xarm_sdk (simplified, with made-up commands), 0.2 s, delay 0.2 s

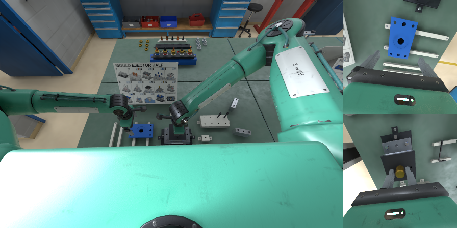R 349 -41 146, 0 0 -100, 100 0 0, 33. L 397 214 136, 0 0 -100, -100 1 0, 110. Base. Head -2 61. Camera 121 0 751, 48 -1 -88, -3 -100 0
right.set_servo_cartesian([349.4, -41.2, 146.0, 179.7, 0.1, 90.1])
right.set_gripper_position(253)
left.set_servo_cartesian([397.3, 214.0, 135.6, 179.9, -0.2, -90.4])
left.set_gripper_position(850)
base.move(0.0, 0.0, 0.0)
head.move(-1.6, 61.0)

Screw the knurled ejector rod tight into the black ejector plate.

right.set_servo_cartesian([349.5, -41.5, 146.4, 179.8, 0.1, 89.7])
right.set_gripper_position(91)
left.set_servo_cartesian([397.5, 213.8, 135.7, 179.9, -0.2, -90.4])
